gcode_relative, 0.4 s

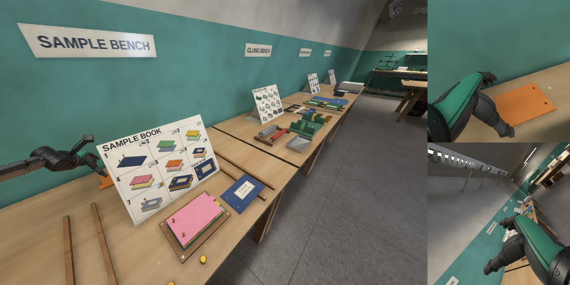R 202 -319 1458, 90 44 8, 41 -89 20, 96, tips 15 -12 123, 21 106 124, 4 106 125, -13 107 122, -28 104 102. L 669 437 906, 32 -28 -91, -76 -65 -7, 96, tips 15 19 119, 21 -113 120, 4 -114 122, -13 -114 117, -28 -111 98. Base. Camera 139 -9 1337, 85 -9 -53, -10 -100 1

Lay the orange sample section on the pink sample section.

T2 G91 G1 X27.0 Y-33.1 Z-29.8 A-3.3 B1.5 C-1.7 S96.0
